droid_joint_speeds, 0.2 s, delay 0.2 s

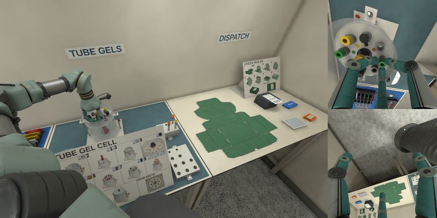R joints 6 115 19 106 -107 133 65, 308 -460 1345, 0 0 -100, 0 100 0, 142, tips 0 -82 147, 71 41 147, -71 41 147. L joints 123 90 -135 86 -117 94 -116, 343 634 1033, 0 0 -100, 11 -99 0, 20, tips 0 16 145, 17 -10 146, -16 -10 147. Torso joints 506. Base. Head 33 40. Camera 95 47 1550, 64 41 -65, 54 -84 0

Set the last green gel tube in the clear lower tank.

[0.00, 0.00, 0.00, 0.00, 0.00, 0.00, 0.00, 0.00, 0.000, 0.000, 0.000, 0.000, 0.000, 0.000, 0.000, 0.000, 0.000, 0.10, 0.05, 0.16, 0.04, -0.20, 0.35, -0.15, 0.82, 0.000, 0.000, 0.000, 0.000, 0.000, 0.000, 0.000, 0.000, 0.000, 0.000, 0.000, 0.000, 0.00, 0.00, 0.00]
